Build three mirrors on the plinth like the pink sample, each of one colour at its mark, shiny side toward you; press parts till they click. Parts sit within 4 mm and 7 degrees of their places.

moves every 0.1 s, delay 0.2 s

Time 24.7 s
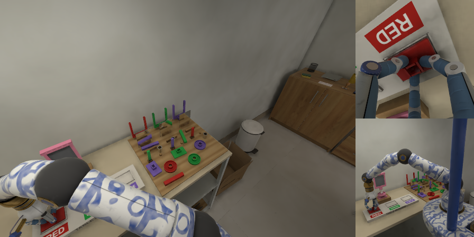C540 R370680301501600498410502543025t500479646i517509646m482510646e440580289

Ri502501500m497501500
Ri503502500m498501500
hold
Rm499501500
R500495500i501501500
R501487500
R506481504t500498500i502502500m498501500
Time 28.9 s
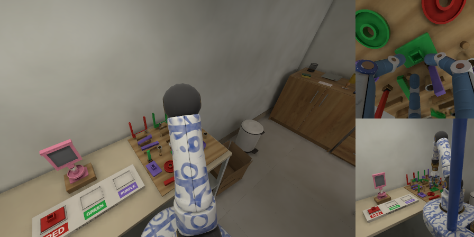C540 R501673389500600500414500551035t500474647i523513646m478513646e502556327

R497517501501501500500
R499517501
R501515500
R500511500
R500507500
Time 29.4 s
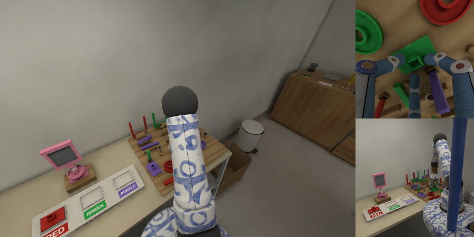C540 R501681389500600500415500552035t500474647i523513646m478513646e501560331

R500504500
R500502500
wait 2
Rt500505500i496497500m504498500
Rt500511500i491495500m509495500
Rt500512500i490494500m510495500
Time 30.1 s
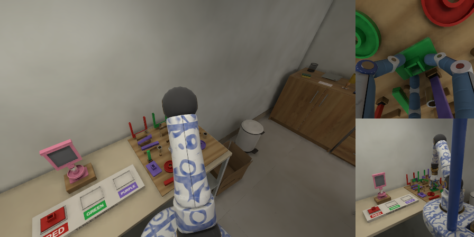C540 R501683389500600500415500552035t500474647i522513646m478513646e501562332

Rt500501499i499499499m501499499
Rt500502497i496498497m503498497
Rt500506496i492495495m507495495
R499495500t500505498i494497497m505497497
R499487499t500505498i495497498m505496498
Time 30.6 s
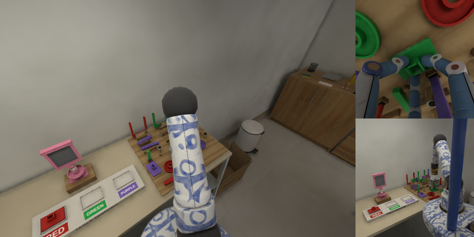C540 R501683389500600500415500552024t500480646i517510646m483510646e501562332

R497481494
R492477487
R484477477499499500500t500506498i495496497m507495497
R476480468i493496497m508494496
R469484463500498500500t500507497i492495496m509494495
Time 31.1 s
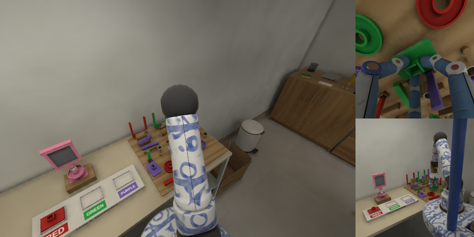C540 R499676386500600501415500552022t500481646i516509646m483510646e501557327

R463488462
R460491464499499500500i493496497
R457492467499498500500m508494496
R455493469499498500500
R453495471
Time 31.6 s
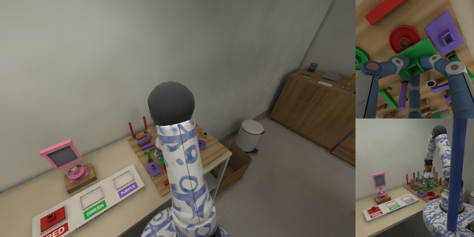C540 R481668368500600501414500550020t500482646i516509645m484509645e496547312

R452496474499499501500
R451497476499498501500
R451498477
R450499478500498500500
R449499478m507493496
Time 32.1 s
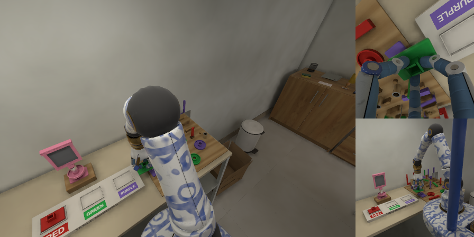C540 R456666352500600500412500548021t500482646i516509645m484509645e488546303

R449500478500498501500
R450501479
R450502479500498501500
R451504478
R451506477500498501500
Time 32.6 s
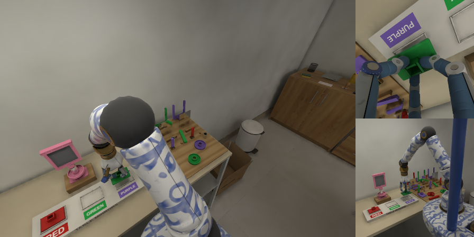C540 R428666340501600500411501545020t500481646i515509645m484509645e476550301

R456508478
R464510481500499501500
R474512485
R485513491
R493510496
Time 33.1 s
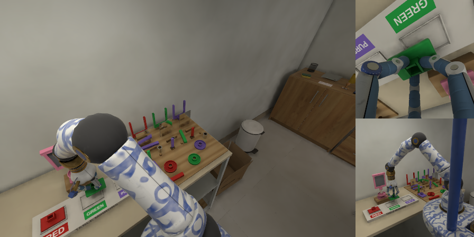C540 R404670328501600500409501542020t500481646i515509645m484509645e462558298

R498504499
hold
hold
Rt500508497i494495497m507493496
hold
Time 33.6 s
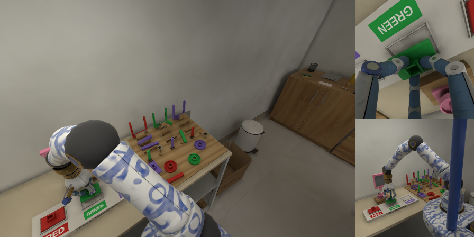C540 R399674326500600500409500542020t500481646i515509645m484509645e458561298

hold
R500499501
hold
hold
hold
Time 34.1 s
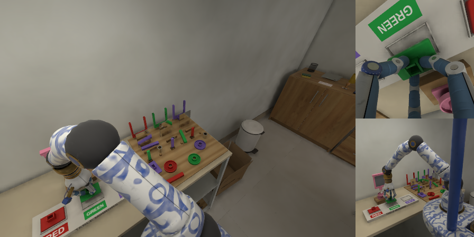C540 R399674326500600500409500542021t500481646i515508645m484509645e458561298

R501502495500499499500
R502505491e495501493
R502506492500499499500
R501506495
R501506498500500499500
R500505499t500509496i495496497m507493496
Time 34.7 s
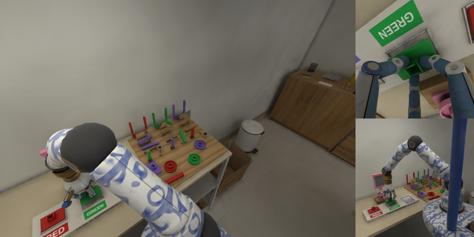C540 R400676324501600500409501541021t500481646i515508645m484509645e457562297

R500504499
R501504500
R501503500
R500502500
R500501500
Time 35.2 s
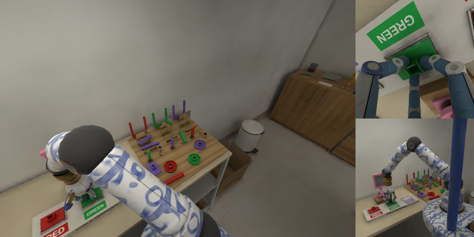C540 R400680323502600500409502541020t500481646i515508645m484509645e455563297

R500501500
R500500500
hold
hold
R500500500t500504498i498498499m504496498
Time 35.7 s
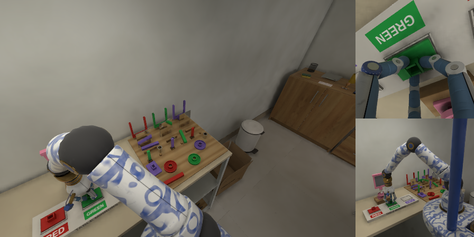C540 R400681323502600500409502541022t500481646i516509646m483509646e455564297

Rt500499500i499500500m501500500
Ri501500500m499500500
Rt500499500i502501500m498501500
Rt500498500i502501500m498501500
Rt500498500i502501500m498501500
Rt500498500
hold
R500495500
R501487500
R504479503
R511474509t500504499i496498499m504498499
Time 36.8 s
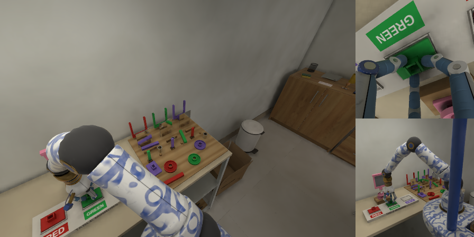C540 R400679323502600500409502541028t500477646i518510646m481511646e455564297

R519472517t500501500i500500501m501500501
R528472524t500501500i499500500m502500500
R534475529500500500500t500504499i495498498m505497498
R537479532t500500501i499500500m501500500
R537483533t500503499i496498499m504497498
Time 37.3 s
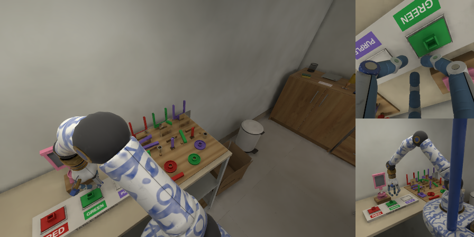C540 R410665331501600501409501541025t500479646i517510646m482510646e465555297

R538486534t500498501i503502502m497502502
R539488534500500500500
R539489534
R539490534
R539492534i501500500
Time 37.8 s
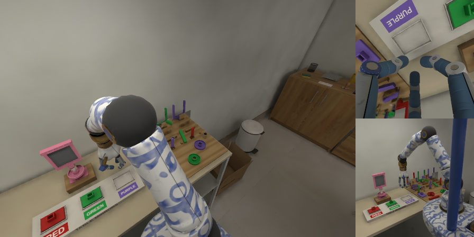C540 R430657350501600500409500541024t500480646i516510646m483510647e478549301

R539495534500500500500
R539498534
R536502531
R530506526
R521509518
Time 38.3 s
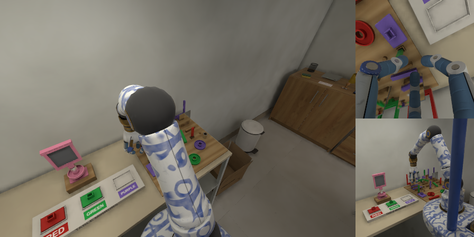C540 R451654368500600500409500541025t500479647i518510646m482510647e486548307

R512512510
R505510504
hold
hold
R500500500
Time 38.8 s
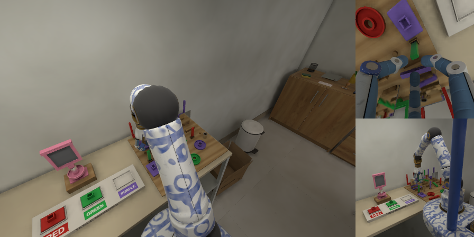C540 R460659375500600500409500541025t500479647i518510646m482510647e488551313

hold
R500503500
R499509499499501501500
R499515499
R500518500500501500500
R500516500
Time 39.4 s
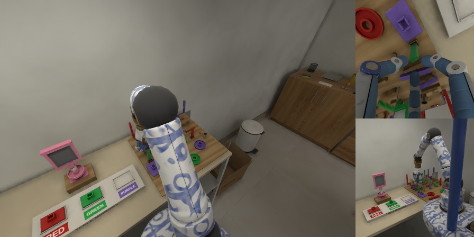C540 R459662375500600499409500542025t500479647i518510646m482511647e488551314

R500513500
R500509500
R500505500
R500503500
R500501500
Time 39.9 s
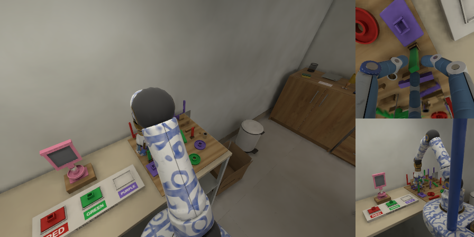C540 R459669375500600499409500542025t500479647i518510646m482511647e486554318

hold
Rt500503500i498499500m503498500
Rt500505500i496498500m505497500
Rt500505500
Rt500505500i496498500m505497500
Rt500505500i496498500m505497500
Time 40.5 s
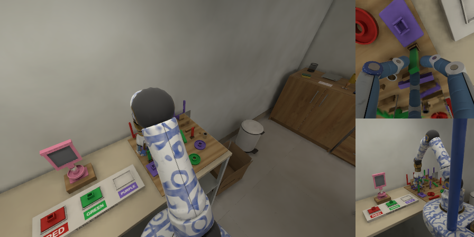C540 R459669375500600499409500542019t500483647i516509647m485509647e486554318

Rt500505500i496497500m505497500
Rt500501500i496497500m501499499
Rt500503499i497498499m504497498
Rt500507496i492496495m510494494
Rt500511495i489494493m514492492
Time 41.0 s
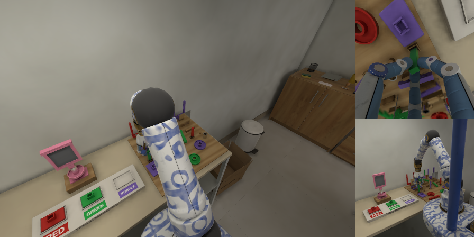C540 R459669375500600499409500542011t500486647i512507647m488507648e486554318

R500499500t500509496i491495495m511493494
R500491500t500508496
R500482499
R497476496
R491473493
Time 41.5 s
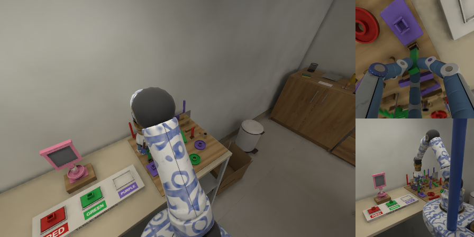C540 R459667375500600499409500543008t500488647i510506646m490507647e486554317

R481474485
R472476477
R465479471
R462484468
R460488467
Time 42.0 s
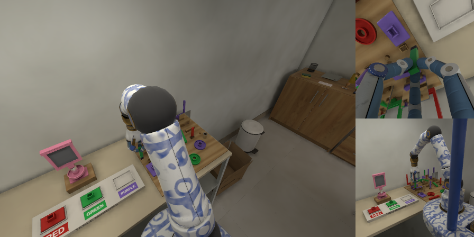C540 R450653367500600500409500542008t500488647i510506646m490507647e487548309

R459490467
R459493467500500500500
R459495467
R459497466500499500500i492496495m509492494
R459498466
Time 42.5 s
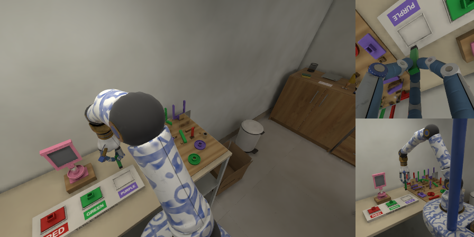C540 R428647349501600500410500543008t500488647i510506646m490507647e482547300

R460501466e479507489
R461505468
R466509473
R473511479
R483513486t500509495i491495495m511491493
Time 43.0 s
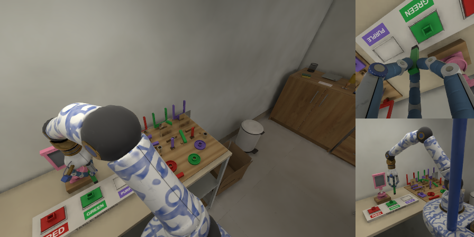C540 R406648331501600500409501542008t500488647i510506646m489506647e471550295

R492513493
R497507498
R500502499
hold
hold
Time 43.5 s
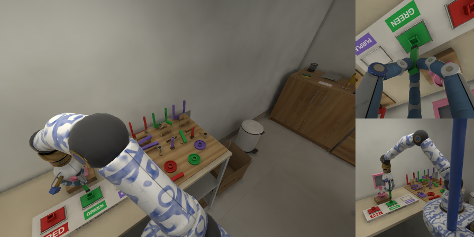C540 R400654326501600500409501542008t500488646i510506646m489506647e465554294

R500503496502500499500
R501507492504499499500
R501508492504499499500
R501507495
R500506498
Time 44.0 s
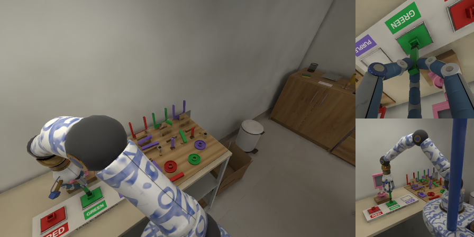C540 R400656323502600504409500541008t500488646i510506646m489506647e465554293

R500505499
R500505499
R500505500
R500506500i492495496
R500507500
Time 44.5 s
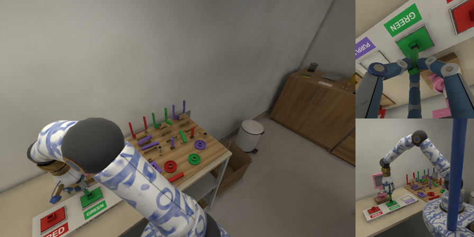C540 R400659322502600505409500541008t500488646i510506646m489506647e463555292

R500508500
R500508500
hold
R500501500
Rt499510495i491494495m512490492
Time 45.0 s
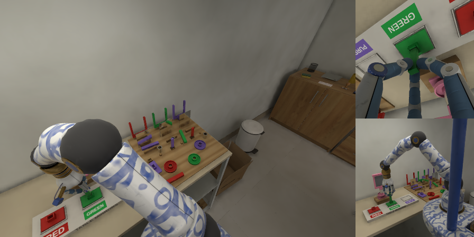C540 R400663322502600505409500541008t500488646i510506646m490506647e462556293

hold
Rt499511494i490494494m513489491
R501501500t499511494
Rt500509496i492495496m510492494
Rt500503499i497498499m503497498
Rt500499500i501500500m499500500
R500501500t500499500i501501500m499501500
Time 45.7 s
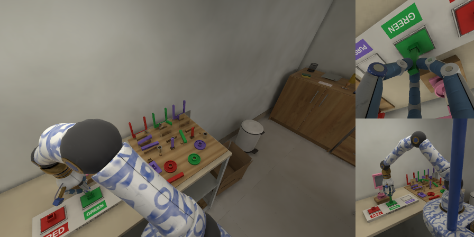C540 R400663322502600505409500541008t500487646i510506646m489506647e462556293

Rt500498500i502501500m499501500
Rt500498500i503501500m498501500
Rt500494499i505503500m494503499
Rt500495500m495503500
Ri504502501
hold
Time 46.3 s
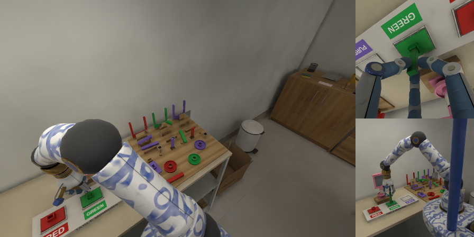C540 R400663322502600505409500541015t500484646i513507646m486508647e462556293

R500499500t500497500i504502501m497502500
R500493500t500492500i508505500m493504500
R500488500t500487500i512507500m488507500
R502485501t500483500i515509500m485508500
R504485503t500485500i514508500m486508500
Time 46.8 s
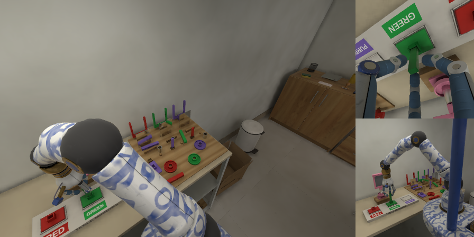C540 R400661322502600505409500541033t500475646i521512647m479512647e462556292

R509489508499500500500m491505500
R514495511498500500500
R515499512497500501500
R513501510
R510501508498500500500
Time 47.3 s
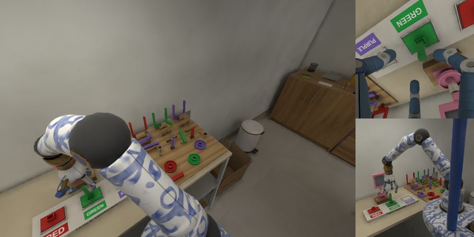C540 R404656326501600503409500541067t500458647i536521647m464521647e467553293

R507501506
R505502504
R503502502500500501500
R502502501
R501503500
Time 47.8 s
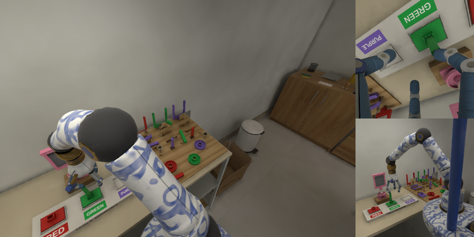C540 R409657329501600500409501541068t500458647i537521647m464521647e469552296

R499505500
R499507499
R499510499i501501501
R499512499i502502502
R499513499i503503503
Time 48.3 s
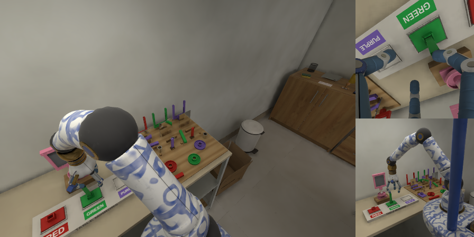C540 R408658329499600500409499541066t500458647i534519645m464521647e469552296

R500514499i505504504
R500514500i506505505
Ri508506506
Ri509507507
Ri510508507
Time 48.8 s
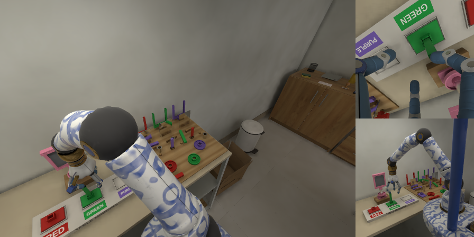C540 R407659329497600499409498541064t500458647i532517643m464521647e468552297

R501512500i512509507
R503505501i513510507
R504497503t500503500i504504505m503499500
R503491502502501496500t500508500i495497502m508496500
R502485501501502497500t500512500i487493499m511494500
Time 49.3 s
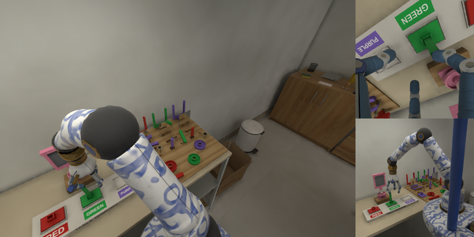C540 R408658329497600499409498541067t500458647i535520647m464521647e470552297

R506482503501505498500t500512500i486492498m511494500
R511484506501508499500t500505500i492495499m505497500
R516488509500512500500t500505500i496497499m504497500
R520493511500515500500t500503499i495497498m504497498
R522497513500516500500t500502500i499499500m502498500
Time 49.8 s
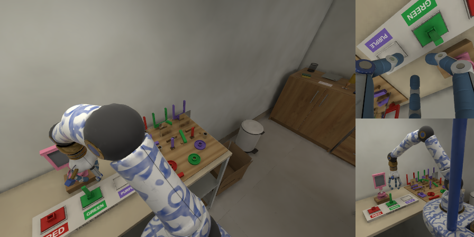C540 R412650331500600500413500549041t500471647i524514647m475515647e473549294

R523500513500517499500t500502500i496498499m504498499
R523501513500518499500t500506498i492496497m508496497
R524503513500518500500t500501500i501501500m500501500
R524504513500518500500
R524505513500518500500t500497501
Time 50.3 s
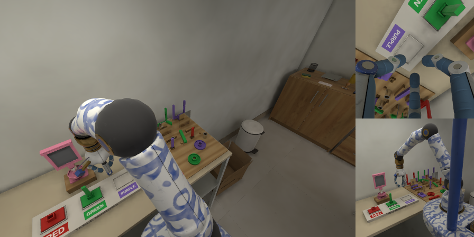C540 R424650338500600500433500574027t500477645i517510645m482510645e479546294

R524507513500517500500
R523507513500517500500
R523507513500518500500
R524508513500518499500
R524509514500518499500
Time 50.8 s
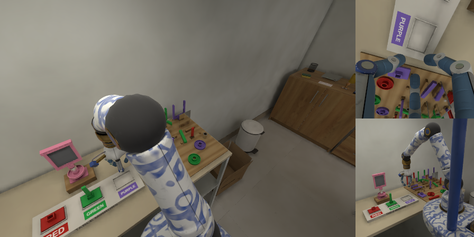C540 R437653345500600500461500592035t500474646i522513646m478513646e483545295

R523509513500518500500
R523510513500518500500
R524511513500517500500
R524512513500517500500
R523513513500518500500
